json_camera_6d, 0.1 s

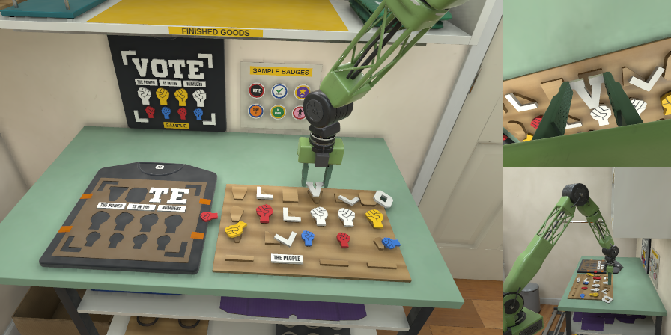R 175 47 943, -2 80 61, 100 4 -2, 49. Base. Camera 648, 2 -80 -61
{"arm": {"position": [0.175, 0.047, 0.943], "rotation": [0.046, -0.604, 0.796, 0.999, 0.044, -0.025], "gripper": 0.049}, "base": [0.000, 0.000, 0.000]}

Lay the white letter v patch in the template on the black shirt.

{"arm": {"position": [0.172, 0.045, 0.942], "rotation": [0.047, -0.604, 0.795, 0.999, 0.045, -0.024], "gripper": 0.049}, "base": [0.000, 0.000, 0.000]}
